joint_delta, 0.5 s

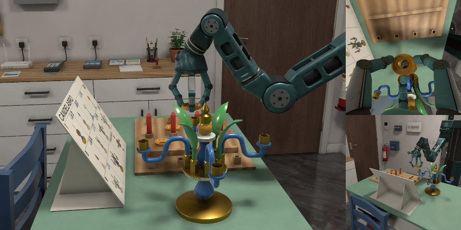R joints -30 48 98 -17 -109 -162, 536 235 229, -3 3 -100, -100 -4 3, 50, tips 0 -33 152, 29 17 151, -29 17 152. Torso joints 716. Base. Camera -13 1181 571, 51 -79 -32, -84 -54 -1

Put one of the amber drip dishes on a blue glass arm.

R475474544527498488485t500521492i475486489m525483488 B500500500
